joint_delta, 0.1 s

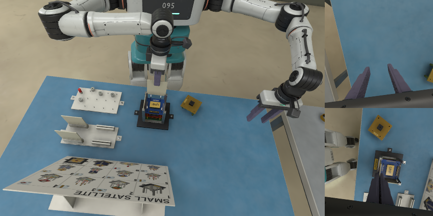R joints 102 25 -86 107 -77 96 5, 388 -60 1051, 0 0 -100, 98 -20 0, 2. L joints 104 45 -107 70 101 -87 11, 558 350 989, 0 0 -100, -20 -98 0, 52. Torso joints 388. Base. Camera 834 -138 1603, -50 13 -86, 12 99 8

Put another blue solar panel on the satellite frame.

R473504482515468476505498
